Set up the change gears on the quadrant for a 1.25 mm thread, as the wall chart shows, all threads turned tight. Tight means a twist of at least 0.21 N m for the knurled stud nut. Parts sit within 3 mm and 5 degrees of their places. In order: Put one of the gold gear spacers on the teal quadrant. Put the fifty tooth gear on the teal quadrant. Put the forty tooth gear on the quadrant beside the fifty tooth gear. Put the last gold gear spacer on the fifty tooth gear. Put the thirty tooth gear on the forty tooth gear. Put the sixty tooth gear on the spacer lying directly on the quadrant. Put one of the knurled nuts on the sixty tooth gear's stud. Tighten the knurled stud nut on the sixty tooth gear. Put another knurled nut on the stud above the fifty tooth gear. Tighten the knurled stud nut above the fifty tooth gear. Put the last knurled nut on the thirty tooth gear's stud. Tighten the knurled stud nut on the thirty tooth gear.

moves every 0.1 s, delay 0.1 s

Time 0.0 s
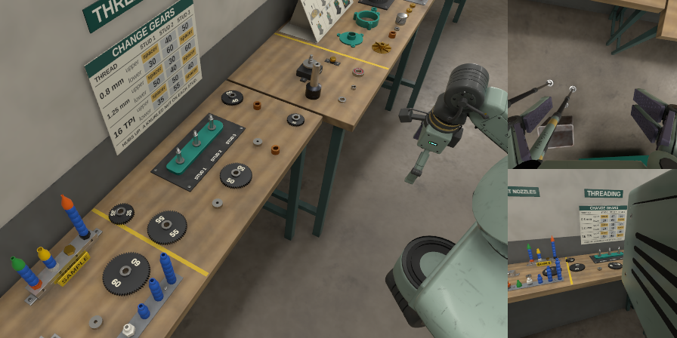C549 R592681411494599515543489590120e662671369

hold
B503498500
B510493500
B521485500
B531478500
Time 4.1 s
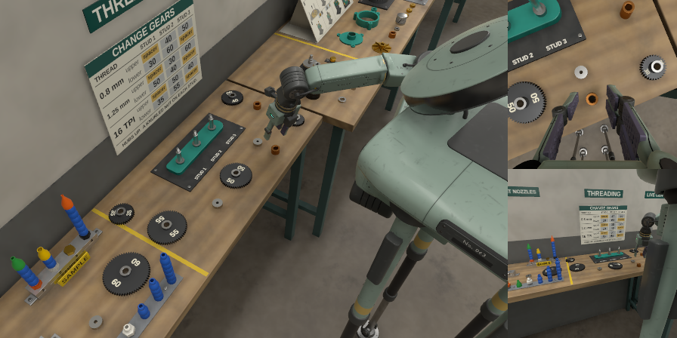C549 R512732486483596524581499559047e613668478

R499510500
R500504500
R500502500
hold
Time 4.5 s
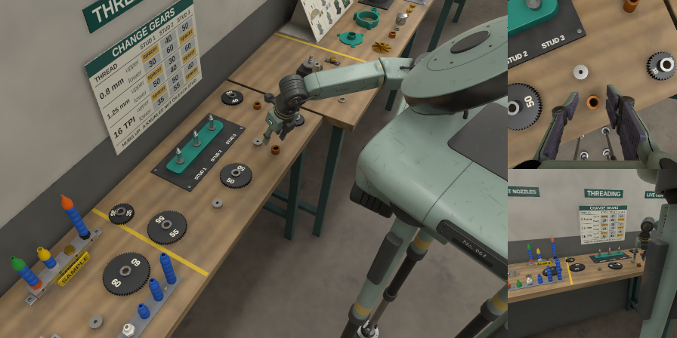C549 R512736486482595525581500559047e612670479

hold
R500500500
hold
R501501500
R503508497
R505515495
R504518497
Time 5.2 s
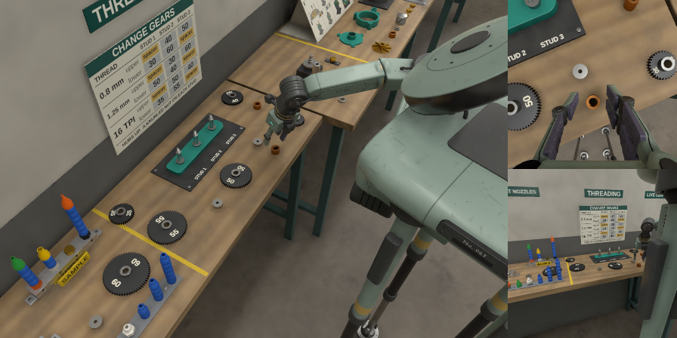C549 R513739485482595525581500559047e613672479

R503516498
R501511499
R500506500
R500503500
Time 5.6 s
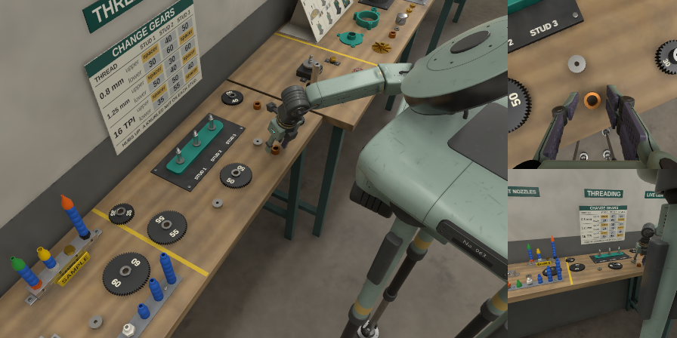C549 R514745485482595525581500559047e613674480

hold
hold
R500500500500500500470
hold
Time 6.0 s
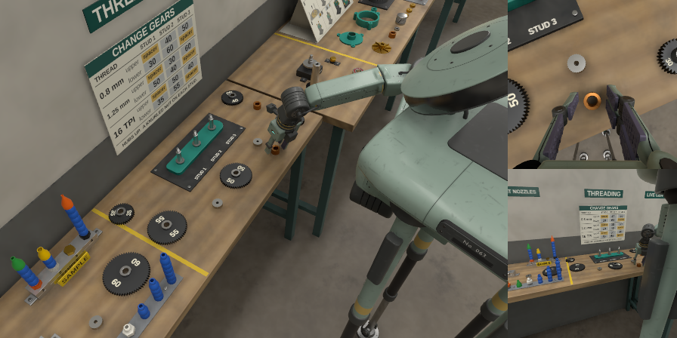C549 R514745485482595525581500559047e613674480

hold
hold
hold
hold
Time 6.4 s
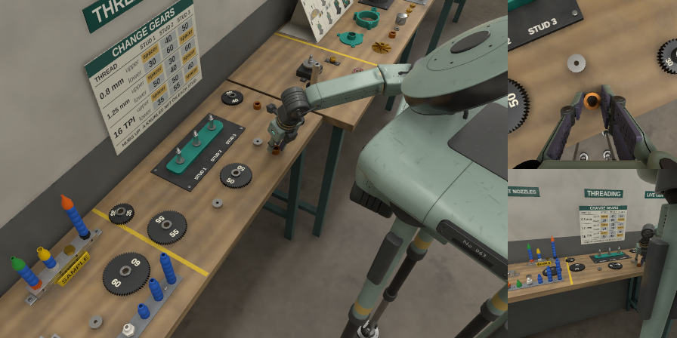C549 R514745485482595525581500559028e613674480

hold
hold
hold
hold
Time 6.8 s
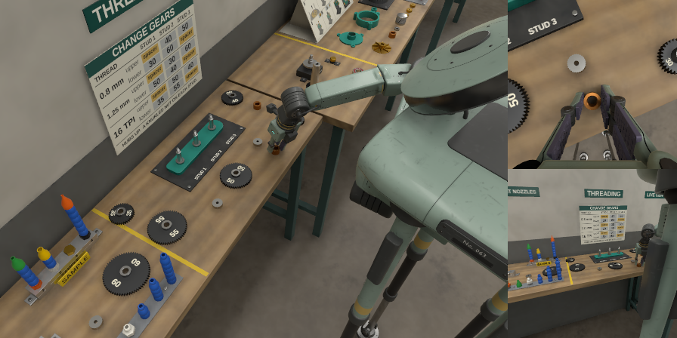C549 R514745485482595525581500559028e613674480

R494488503
R486475506500499500500
R475467510
R466463514500498500500
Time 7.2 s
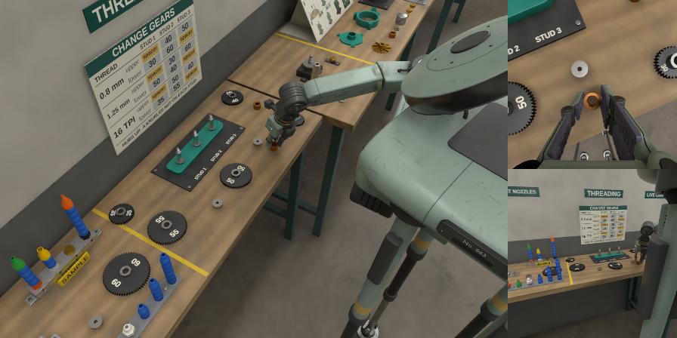C549 R510738486482595525581500559028e608670481

R460464517500497500500e463491512
R459467517500497500500e461504515
R458469518e459506514
R457471519501498501500
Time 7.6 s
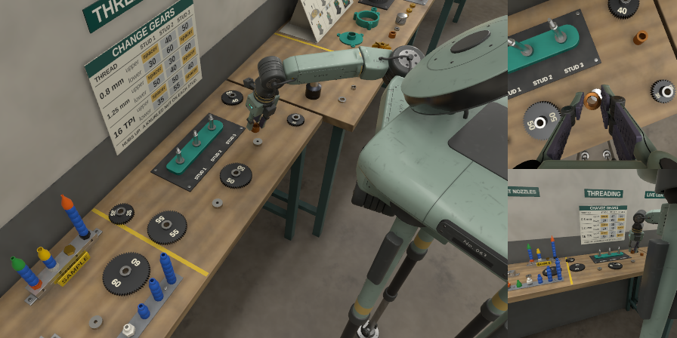C549 R492723494482596523578500562028e591670486

R456474519501497501500
R454476520501497500500
R453484521501498500500
R453493521501498501500
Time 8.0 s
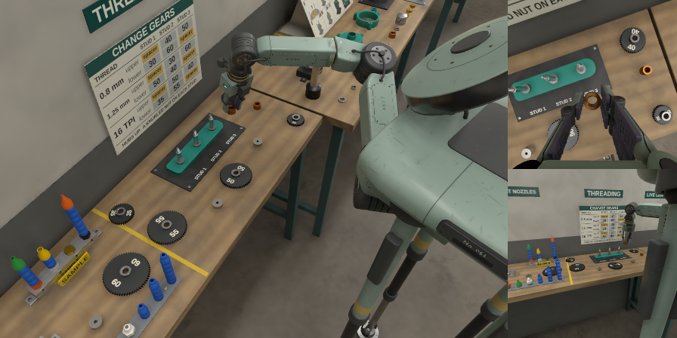C549 R472712502481596522576500565028e570667487

R465510516
R478523510501499501500
R491521505
R498513502
